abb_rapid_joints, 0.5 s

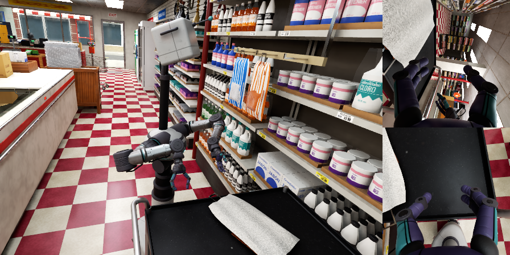R joints 154 75 51 126 75 100 -5, 310 -345 997, 46 -45 -76, -71 -71 0, 40, tips 0 -26 96, 8 25 97, -8 25 97. L joints 117 12 70 100 13 31 109, 414 -123 1023, 65 -74 -16, 11 -11 99, 47, tips 0 29 96, 8 -29 97, -8 -29 97. Torso joints 225. Camera 648 -1001 1560, -40 84 -37, 88 46 8
T_ROB_R: MoveAbsJ [154.4,75.0,51.4,125.6,74.9,100.4,-5.3], vmax, fine, tool0;
T_ROB_R: g_MoveTo 39.5;
T_ROB_R: Set_thumb [0.0,-25.9,95.9];
T_ROB_R: Set_index [7.6,24.8,96.6];
T_ROB_R: Set_middle [-7.6,25.1,96.7];
T_ROB_L: MoveAbsJ [116.6,12.1,69.6,99.6,13.3,30.8,108.8], vmax, fine, tool0;
T_ROB_L: g_MoveTo 47.1;
T_ROB_L: Set_thumb [0.0,29.4,96.2];
T_ROB_L: Set_index [7.6,-28.9,97.0];
T_ROB_L: Set_middle [-7.6,-29.0,96.9];
Set_torso [224.7];

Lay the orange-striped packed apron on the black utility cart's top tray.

Stop;
